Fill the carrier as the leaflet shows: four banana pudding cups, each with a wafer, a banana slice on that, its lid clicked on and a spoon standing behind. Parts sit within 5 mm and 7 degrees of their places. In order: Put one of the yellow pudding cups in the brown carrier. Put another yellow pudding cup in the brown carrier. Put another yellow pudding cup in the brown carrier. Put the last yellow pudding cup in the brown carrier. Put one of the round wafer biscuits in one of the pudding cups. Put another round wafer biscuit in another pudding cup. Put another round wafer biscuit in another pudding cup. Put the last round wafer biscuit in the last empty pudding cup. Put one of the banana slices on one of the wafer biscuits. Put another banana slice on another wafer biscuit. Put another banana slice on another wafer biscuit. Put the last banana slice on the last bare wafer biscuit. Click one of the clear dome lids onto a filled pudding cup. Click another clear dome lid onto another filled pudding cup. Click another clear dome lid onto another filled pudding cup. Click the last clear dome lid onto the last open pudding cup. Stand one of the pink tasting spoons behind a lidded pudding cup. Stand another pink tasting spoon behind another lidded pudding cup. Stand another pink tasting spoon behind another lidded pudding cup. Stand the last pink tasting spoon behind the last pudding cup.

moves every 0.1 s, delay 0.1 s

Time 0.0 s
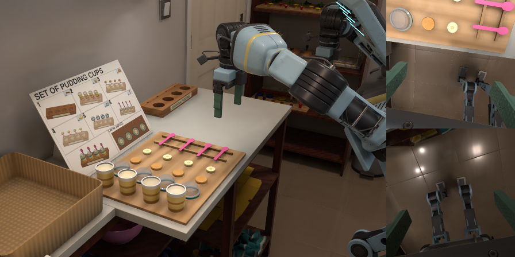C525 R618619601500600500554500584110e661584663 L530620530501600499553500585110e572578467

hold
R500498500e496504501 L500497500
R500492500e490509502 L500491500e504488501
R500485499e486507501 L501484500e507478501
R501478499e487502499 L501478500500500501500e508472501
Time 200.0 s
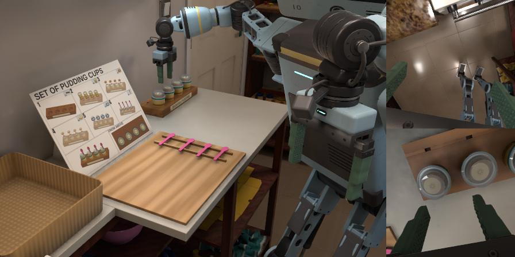C525 R476641660500600500548500588058e552573659 L555589390501600500449500586110e629540408

hold
R501500500
hold
hold
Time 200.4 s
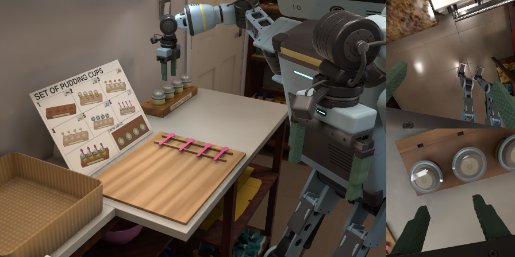C525 R479640661500600500548500588058e555572660 L555589390501600500449500586110e629540408

hold
R499500500
R498500499 B500500499
R497500497 B500500497
R496501495500499500500 B500500495
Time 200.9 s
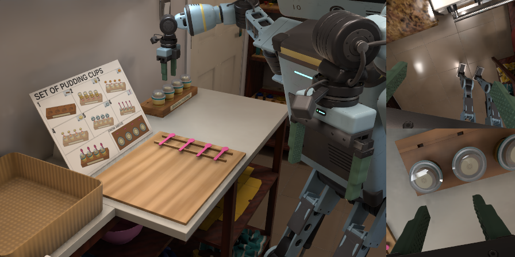C525 R479639661500600500548500588058e555572660 L554589390501600500449500586110e629540408

R494501493500498500500e495506500 B500500494
R492500491500498500500 B500499492
R490500490500498500500 B500499490
R489500489500498500500 B500500488
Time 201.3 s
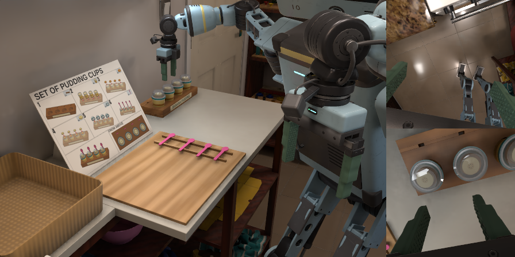C525 R478639661500600500548500588058e555574661 L551589392501600500451500587110e625540408

R487501487500497500500 B500500487
R486500484500497500500 B499499485
R485500483500497500500 B499499483
R484501483500497500500 B500499482
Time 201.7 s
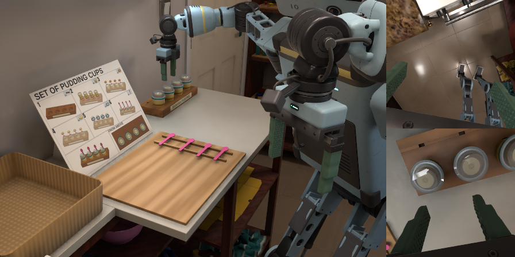C525 R478639661500600500548500588058e555577663 L544589395501600500455500589110e620540408

R483501481500496500500 B500499481
R481501479500495500500 B500499480
R481500478500496500500 B500500479
R480500478500496500500 B499499478
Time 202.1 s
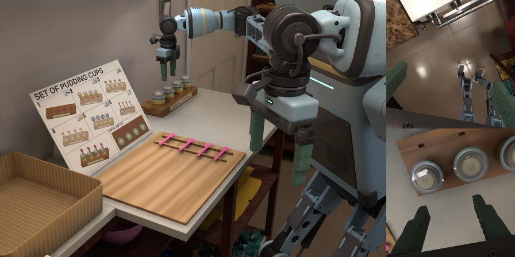C525 R478640661500600500547500588058e555580665 L537589400501600500460500592110e614540408

R480500477500496500500 B499499477
R479501477500495500500 B500499477
R478501476500495500500 B500499477
R478500475500495500500 B499499476
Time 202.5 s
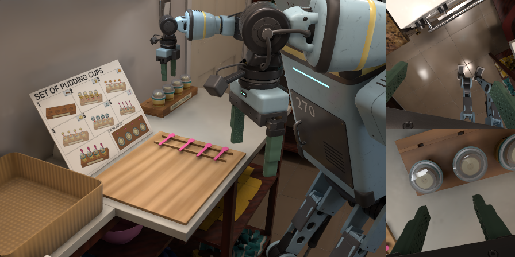C525 R478640661500600500547500588058e555587667 L528589406501600500467500594110e605540409

R478500476500495500500 B499499476
R479501477500495501500 B500499476
R479501476500496501500 B500499476
R478501476500496500500 B500499476
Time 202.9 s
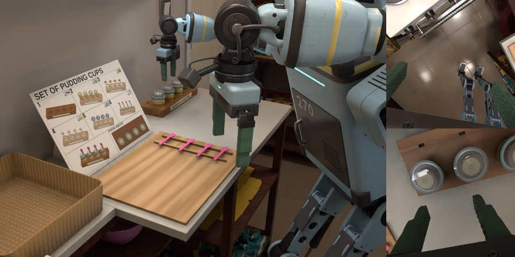C525 R478640661500600500547500588058e555594668 L519589414501600500474500596110e596540411

R479500476500495500500e477509488 B499499477
R480500478500495500500 B499499478
R481500479500496500500 B500499479
R482501479500496500500 B500499480
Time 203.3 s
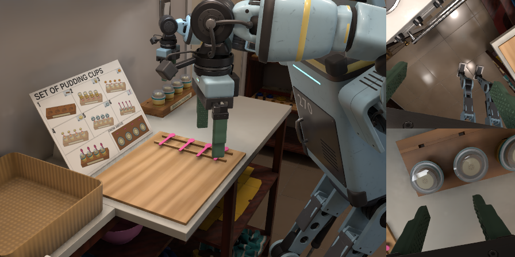C525 R478639661500600500547500588058e554599668 L511589421501600500480500598110e588540413

R482501480500496500500 B500499480
R483501482500496500500 B500500481
R485500483500497500500 B499500483
R486500484500497500500 B499499485
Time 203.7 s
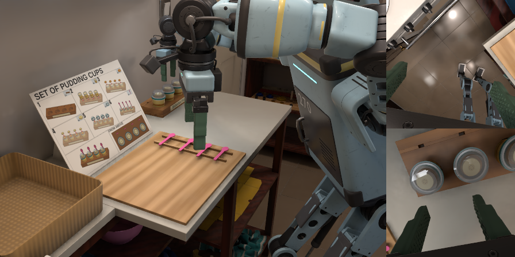C525 R478640661500600500547500588058e553602666 L504589428501600500486501599110e580540416

R488500486500497500500 B500499486
R489501488500497500500 B500499487
R490501489500498500500 B500500489
R492500491 B500500491
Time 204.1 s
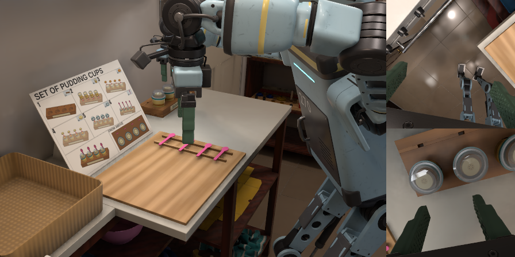C525 R478640661500600500547500588058e553604665 L499589434501600500491500600110e574540418

R494499493500499500500 B500500493
R495500494500498500500 B500500494
R496501497
R498500499 B500500498
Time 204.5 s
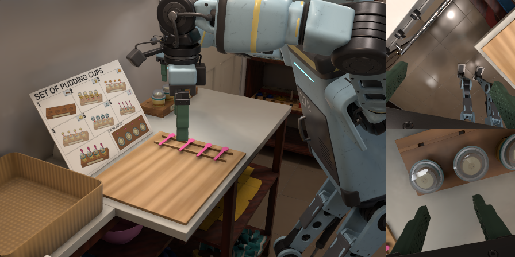C525 R478640661500600500547500588058e553604665 L498589436501600500492500600110e573540419

hold
R500499498 B500499497
R498500496 B500499495
R495501494500499500500 B501499493
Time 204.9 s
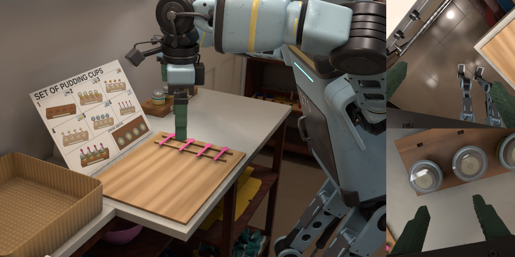C525 R479639661500600500548500588058e554604665 L497589437501600500493500600110e571540419

R493501491500498500500 B502499492
R491500488500497500500 B502499490
R490500487500497500500 B502499488
R490500486500497500500 B502499486
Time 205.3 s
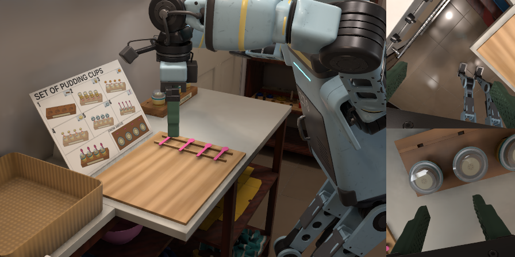C525 R478640661500600500547500588058e553604665 L494589440501600500496500600110e568540421

R490500486500498500500 B502499485
R489501484500497500500 B502499484
R488500483500497500500 B502498484
R488500482500497500500 B502498483
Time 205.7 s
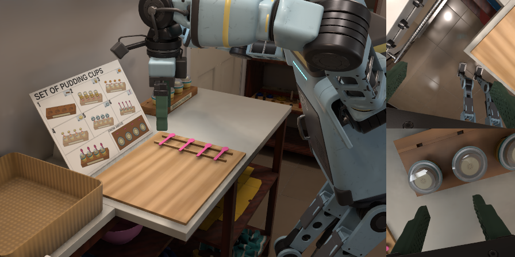C525 R479640661500600500548500588058e553605664 L488589447501600500501500600110e561540424

R488500483500497500500 B502498483
R488501484500496500500 B503499483
R488500483500496500500 B503499484
R488500483500497500500 B502498484
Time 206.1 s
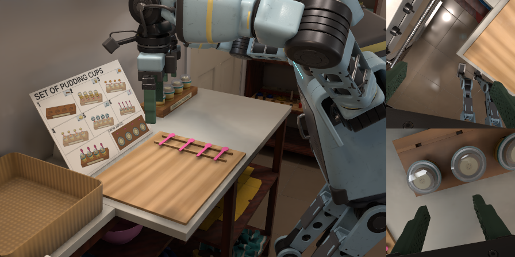C525 R479640662500600500548500588058e554605663 L483589454501600499506500600110e555540427

R489500485500497500500 B502498485
R491500487 B502499486
R491500488500498500500e493496494 B502499488
R492500489500498500500 B501499490
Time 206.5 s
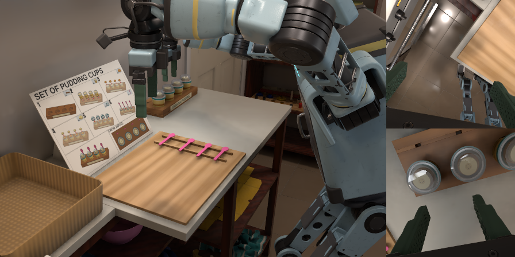C525 R479640662500600500548500588058e554605663 L479589461501600499510501599110e549540431

R493500491500498500500 B501499491
R495500493 B501499493
R497500496500499501500 B501500495
R498500497
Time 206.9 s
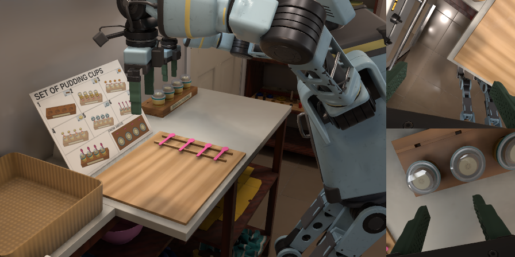C525 R479639662500600500548500587058e554604663 L476589465501600499513500599110e546540433

hold
hold
hold
hold
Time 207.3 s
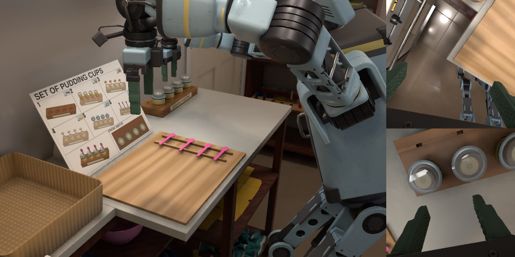C525 R479639661500600500548500588058e554604663 L476589465501600500513500599110e546540433

hold
hold
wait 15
R500496500 L501496500
R500486500500500501500e498500491 L502487500500500501500e504490501
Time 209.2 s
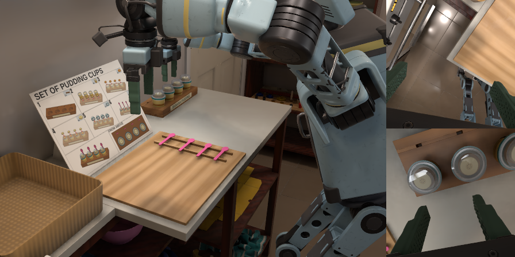C525 R479639662500600500548500588058e554604663 L476589465501600499513500599110e546540433

R500476500500500502500e497497483 L502478500500500502500e507480502
R500477500e497490480 L501477500e506477505
R501492500e496493480 L499490499500500499500e500486506
R500505500500500497500e494503482 L496502500500500498500
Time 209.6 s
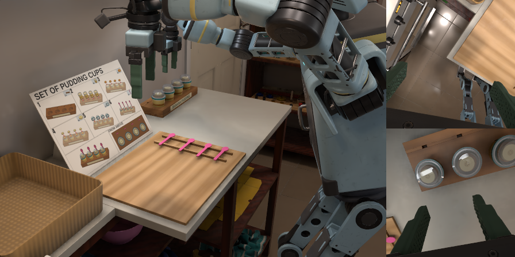C525 R479630662498600500548501588058e553601655 L477580464500600500513500599110e548532435

R500507500e495507490 L496506501
R500505500 L499505500500500499500
hold
hold
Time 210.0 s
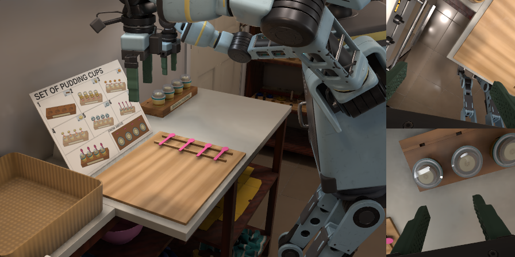C525 R479632662500600500548500588058e552603652 L476582465501600500513500599110e547532435

R500501495500502499472
R497504488499505498500
R494506478497508496500 L499500500
R492508469495511494500
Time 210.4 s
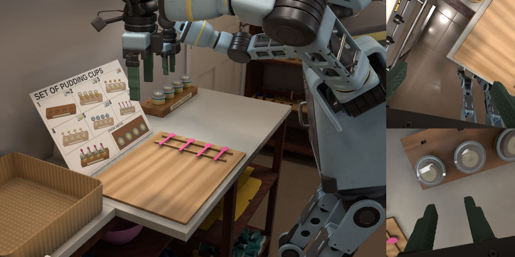C525 R478633658502600499552500585030e551603651 L476582465501600500513500599110e547532435

R492509462494514493500
R494510459493515492500e487497480
R496510458493515493500e490498484
R498510458493515494500e494503487
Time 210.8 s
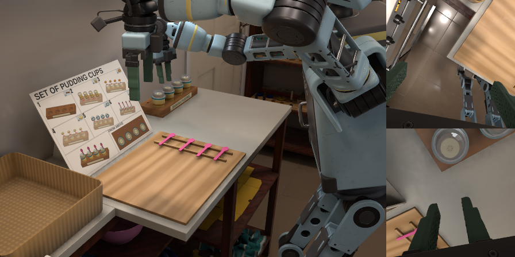C525 R476637641512598488569500572030e544603642 L476582465501600500513500599110e547532435

R502511458492515494500e498510492
R506511458491515494500e502516496
R510510459491515495500e507521501
R513508460491515495500e512522506
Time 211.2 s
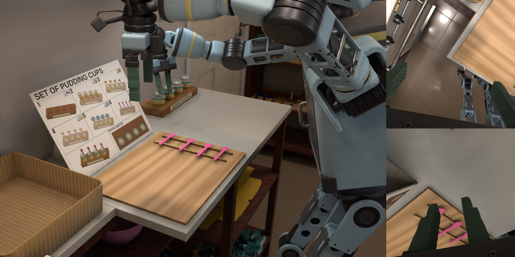C525 R478642621517594471585501552030e545609638 L476581465501600500513500599110e547532435

R517510461490515496500e516523511
R519510462490515496500e520525513
R522509464490515497500e523528512
R524510466490515497500e527533509
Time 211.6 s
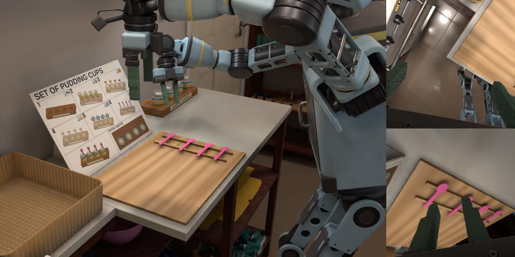C525 R486646606515589457594501534030e550617642 L476581465501600500513500599110e547532435

R526509468489515498500e530533507
R527509469489515499500
R528509471489515499500
R530510472489515500500
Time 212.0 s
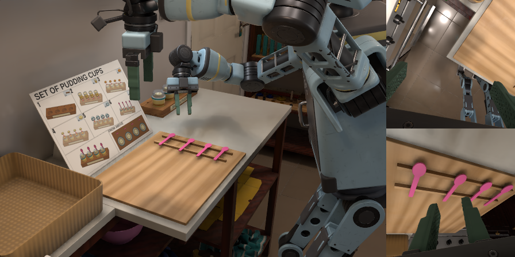C525 R497650592506580441599501512030e563631645 L476581465501600500513500599110e547532435

R531509473489515501500
R531508474489515501500
R531509476490515501500
R532509477490515502500
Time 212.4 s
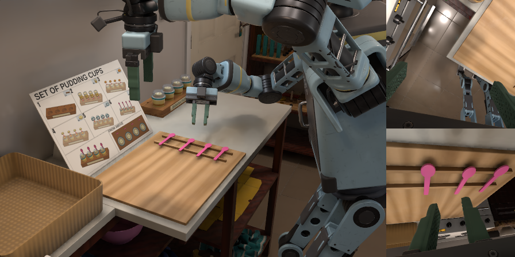C525 R511654581491570429599502489030e581644647 L476581465501600500513500599110e547532435

R532509478490515503500
R532509479490514503500
R531508481490513503500
R528507483491512503500
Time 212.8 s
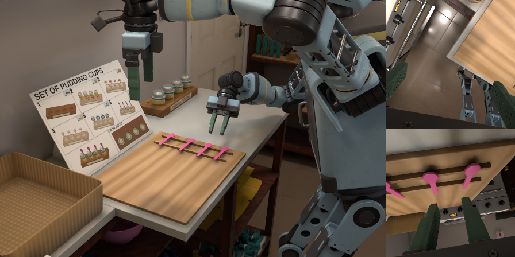C525 R525658572472558423594502467030e604653646 L476581465501600500513500599110e547532435

R520505488494509502500
R512503493496506501500
R505501497
hold
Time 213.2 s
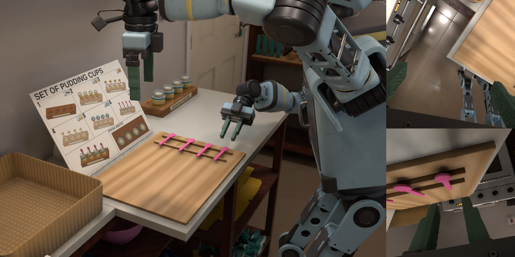C525 R533660568461550423589500455030e622656641 L476581465501600500513500599110e547532435

hold
hold
R498503496
R495506492
R490509486
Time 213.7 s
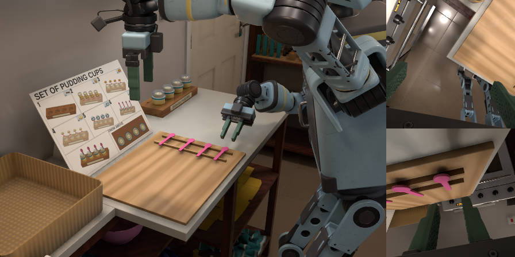C525 R533661566461550423589500455030e621657639 L476581465501600500513500599110e547532435

R488512482500501500500
R490515485
R493515489
R496513494
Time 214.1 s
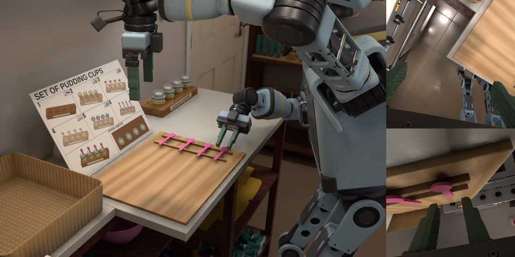C525 R529666560460550423589500454030e619660634 L476582465501600500513500599110e547532435

R498510499
R500506500
hold
hold
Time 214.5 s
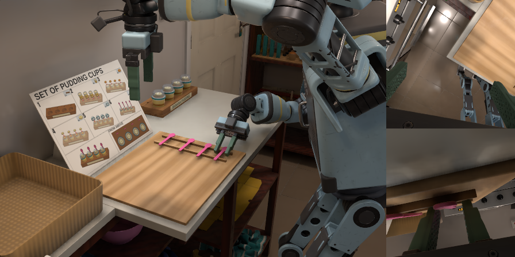C525 R528670559460550423589500454030e619660632 L476581465501600500513500599110e547532435

R500500500500500500470
hold
hold
hold
hold
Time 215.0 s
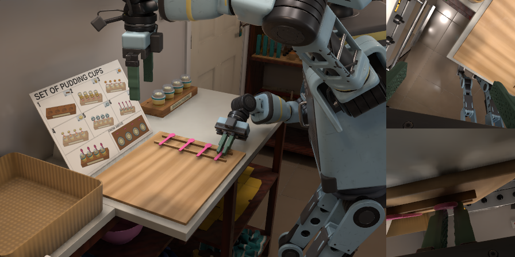C525 R528670559460550423589500454009e619660632 L476581465501600500513500599110e547532435

hold
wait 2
R500493501
R499485503501499500500
R497476513504496499500
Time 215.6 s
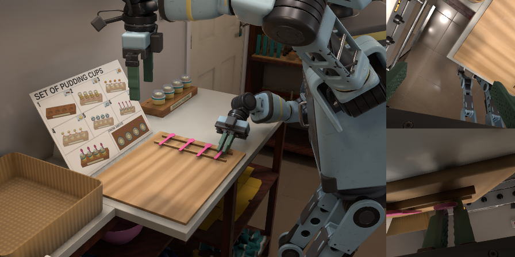C525 R528668559460550423589500454009e618660632 L476581465501600500513500599110e547532435

R495471525507493499500
R492476536510490499500
R491485543513488498500
R490489546514487498500
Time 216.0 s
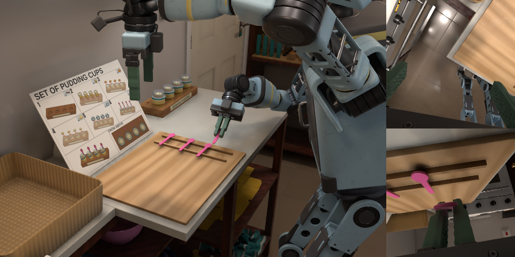C525 R525658571470560426594505466009e608656642 L476581465501600500513500599110e547532435

R490490547514486498500
R490490548514486498500
R490490548514487498500
R490490548514487498500
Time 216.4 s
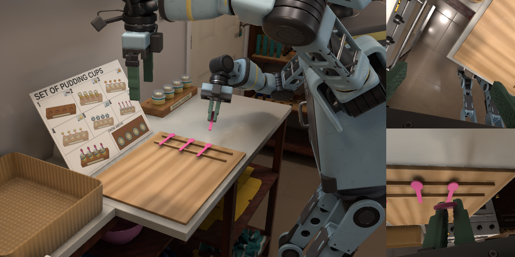C525 R520653592485576436599508487009e595644655 L476581465501600500513500599110e547532435

R490490548514487498500
R490490548514487499500
R490490548514487499500e482466518
R490490548514487498500e484457522
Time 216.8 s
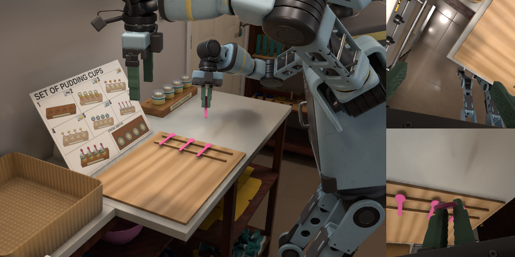C525 R515648615499589454599507511009e584628664 L476581465501600500513500599110e547532435

R489489549514487499500e487454521
R489489550514487500500e489458516
R488489550514487501500e491464512
R488488549513487503500e493471508
